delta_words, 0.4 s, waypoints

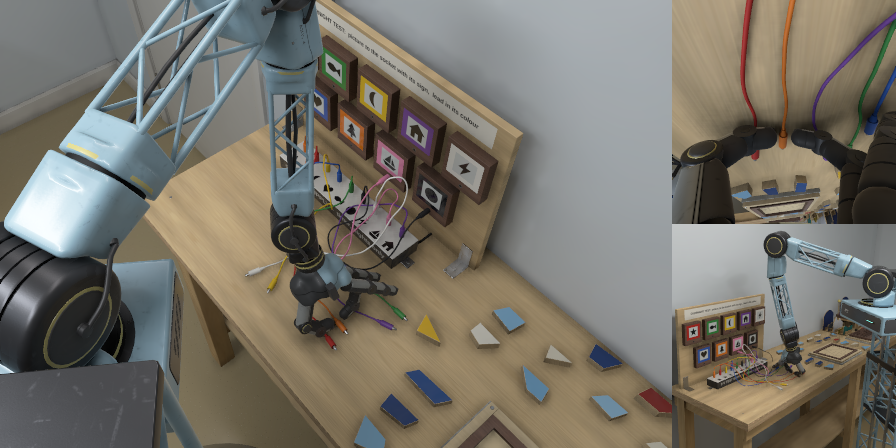R 4 1149 613, 29 93 -21, 80 -12 58, 16, tips 0 -21 157, 30 123 158, 0 19 160, -30 125 156. Base. Camera 1156, 0 80 60, 100 0 0

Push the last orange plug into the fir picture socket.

R left 1 down 2 away 1 tipaway 0 close 6t500503501i500501499m500496500r500500500 B500500500
